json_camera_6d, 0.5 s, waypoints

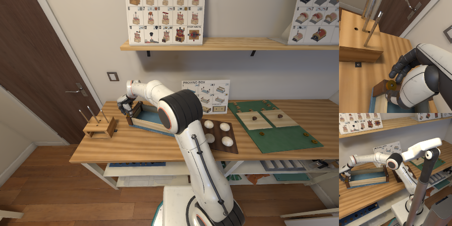R -312 4 854, 1 72 70, -82 -40 42, 31, tips 21 40 177, 34 92 178, 9 92 178, -14 57 94, -30 55 85. Base. Head 0 44. Camera 1615, 0 -72 -70
{"arm": {"position": [-0.312, 0.004, 0.854], "rotation": [-0.579, 0.573, -0.580, -0.815, -0.397, 0.422], "gripper": 0.031, "thumb": [0.021, 0.040, 0.177], "index": [0.034, 0.092, 0.178], "middle": [0.009, 0.092, 0.178], "ring": [-0.014, 0.057, 0.094], "little": [-0.030, 0.055, 0.085]}, "base": [0.000, 0.000, 0.000], "head": [0.001, 0.767]}

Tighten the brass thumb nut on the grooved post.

{"arm": {"position": [-0.312, 0.004, 0.856], "rotation": [0.012, 0.693, -0.721, -1.000, 0.009, -0.008], "gripper": 0.031, "thumb": [0.021, 0.040, 0.177], "index": [0.034, 0.092, 0.178], "middle": [0.009, 0.093, 0.177], "ring": [-0.014, 0.057, 0.094], "little": [-0.030, 0.055, 0.085]}, "base": [0.000, 0.000, 0.000], "head": [0.002, 0.767]}
